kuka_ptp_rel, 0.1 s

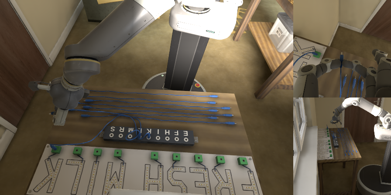R joints -10 58 -46 89 26 25 101, 708 -355 105, 27 -50 -82, -84 -54 5, 3, tips 0 -16 159, 30 95 176, 0 10 161, -30 96 175. Torso joints 768. Base. Camera 892 53 645, -54 -19 -82, -35 94 2

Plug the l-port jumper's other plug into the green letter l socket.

PTP_REL {A1 4.45, A2 -3.58, A3 5.02, A4 0.99, A5 2.92, A6 -0.53, A7 -9.74}
GRIP(0.0)
SET_thumb({thumb_x 0.0, thumb_y 2.5, thumb_z -2.0})
SET_middle({middle_x 0.0, middle_y -3.0, middle_z -3.5})
